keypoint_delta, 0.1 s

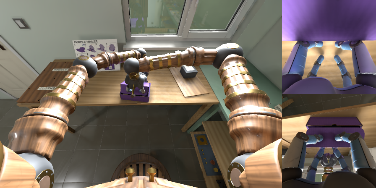R -29 572 517, 5 92 39, -62 -28 73, 62, tips 0 -41 179, 41 -1 179, -1 41 179, -40 0 179. L 0 715 712, 0 100 0, -80 0 -61, 61, tips 0 40 179, 41 0 179, 0 -41 178, -41 0 179. Base. Head 0 52. Camera 1557, 0 79 61, 100 0 0

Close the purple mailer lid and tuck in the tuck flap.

R500512503500496518505492509i499501500m500500500r499500499 L500500500496501498503501503t500500500i500500500m500501500r500500500 B500500500 E499500
